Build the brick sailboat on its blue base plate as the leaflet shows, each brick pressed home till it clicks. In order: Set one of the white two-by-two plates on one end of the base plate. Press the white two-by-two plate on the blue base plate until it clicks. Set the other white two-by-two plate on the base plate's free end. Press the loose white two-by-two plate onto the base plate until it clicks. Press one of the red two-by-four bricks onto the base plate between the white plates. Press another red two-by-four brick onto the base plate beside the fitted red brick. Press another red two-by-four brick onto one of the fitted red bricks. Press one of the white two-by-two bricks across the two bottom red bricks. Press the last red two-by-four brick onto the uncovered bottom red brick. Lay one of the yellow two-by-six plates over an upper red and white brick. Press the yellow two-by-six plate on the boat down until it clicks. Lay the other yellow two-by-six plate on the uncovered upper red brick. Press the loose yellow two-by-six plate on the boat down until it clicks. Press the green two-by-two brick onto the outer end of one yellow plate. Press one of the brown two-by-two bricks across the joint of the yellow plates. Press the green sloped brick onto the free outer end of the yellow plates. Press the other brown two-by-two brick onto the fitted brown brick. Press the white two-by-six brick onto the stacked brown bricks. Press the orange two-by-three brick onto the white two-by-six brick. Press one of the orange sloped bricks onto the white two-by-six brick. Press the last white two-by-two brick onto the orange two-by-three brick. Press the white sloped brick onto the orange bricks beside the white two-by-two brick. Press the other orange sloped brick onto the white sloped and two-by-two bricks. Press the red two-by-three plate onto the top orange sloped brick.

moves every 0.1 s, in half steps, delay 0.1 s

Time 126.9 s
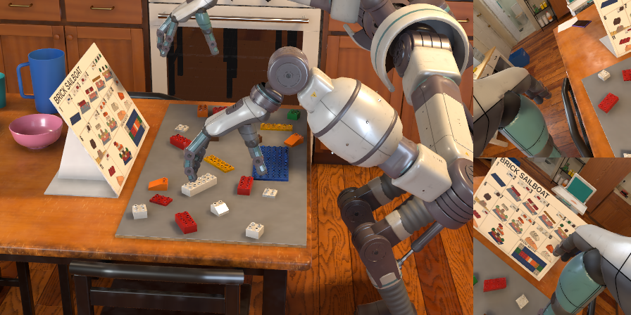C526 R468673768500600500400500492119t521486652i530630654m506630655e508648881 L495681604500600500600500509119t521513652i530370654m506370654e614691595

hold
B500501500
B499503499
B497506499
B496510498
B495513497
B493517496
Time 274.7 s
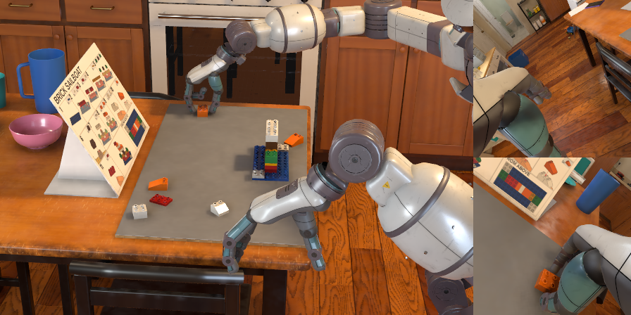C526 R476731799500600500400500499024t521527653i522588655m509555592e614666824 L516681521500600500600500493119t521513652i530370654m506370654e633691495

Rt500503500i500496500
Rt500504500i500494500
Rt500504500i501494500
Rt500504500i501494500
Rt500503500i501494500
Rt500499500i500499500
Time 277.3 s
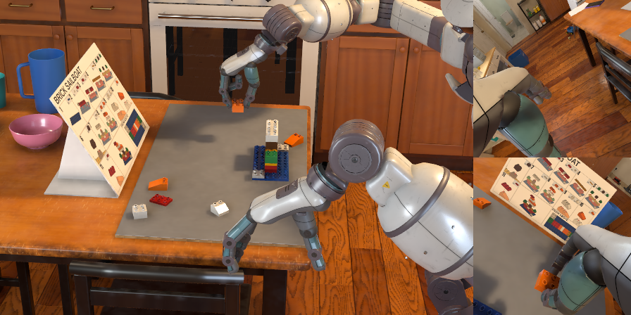C526 R504705749499600500400499503014t521533653i524579655m509556578e617658825 L516681522500600500600500493119t521513652i530370654m506370654e633691495

R550468405
R547466405499502499500
R549470407
R549470407499502499500e448484474
R548480411e443482468
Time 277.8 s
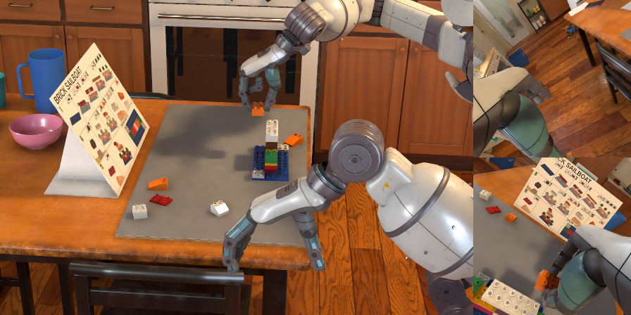C526 R517697724499600500400500505014t521533653i524579655m509556578e607655821 L516681521500600499600500493119t521513652i530370654m506370654e633691495

R542498420501502499500e443490468
R530516443e458502475
R514532472e479508487
R504534493
R501522501499500499500
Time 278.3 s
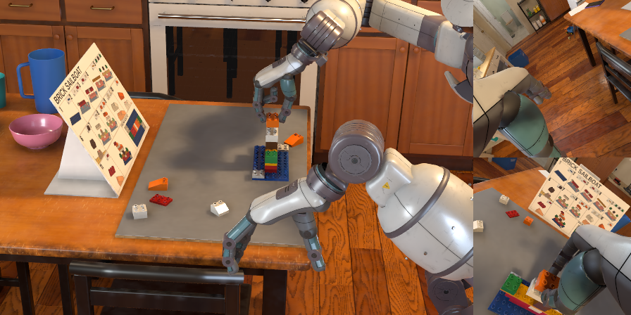C526 R524699710500600500400500507014t521533653i524579655m509556578e596654815 L516681521500600500600500493119t521513652i530370654m506370654e633691495

R501510501t504520495
hold
hold
hold
hold
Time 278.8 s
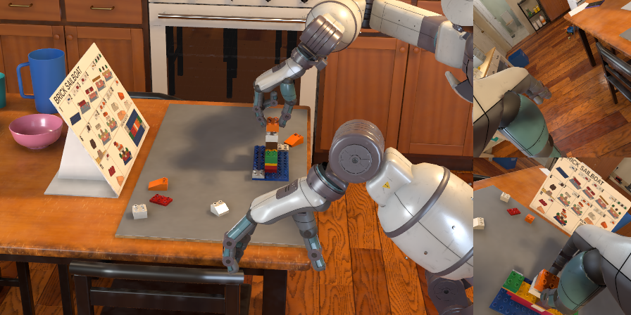C526 R524701710500600500400500506014t522533653i524579655m509556578e596655815 L516681521500600500600500493119t521513652i530370654m506370654e633691495

R497504500500502500500
R497506500501504499500
R499508501
R500506500
R500506500
R500504500
